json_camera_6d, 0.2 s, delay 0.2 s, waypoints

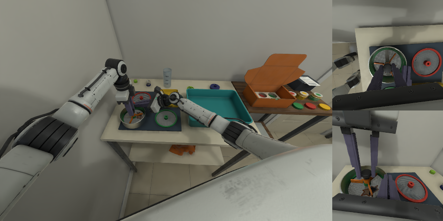R -177 -37 684, -88 8 47, 27 -73 63, 3. L -193 3 627, 0 66 75, -6 -75 65, 30. Camera 553, 0 -66 -75
{"right": {"position": [-0.177, -0.037, 0.684], "rotation": [-0.394, -0.683, -0.615, 0.270, -0.726, 0.632], "gripper": 0.003}, "left": {"position": [-0.193, 0.003, 0.627], "rotation": [-0.998, 0.044, -0.037, -0.058, -0.753, 0.655], "gripper": 0.030}}

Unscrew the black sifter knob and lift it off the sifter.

{"right": {"position": [-0.176, -0.037, 0.685], "rotation": [-0.387, -0.686, -0.617, 0.280, -0.724, 0.630], "gripper": 0.000}, "left": {"position": [-0.194, 0.003, 0.628], "rotation": [-0.587, 0.609, -0.533, -0.810, -0.442, 0.385], "gripper": 0.020}}
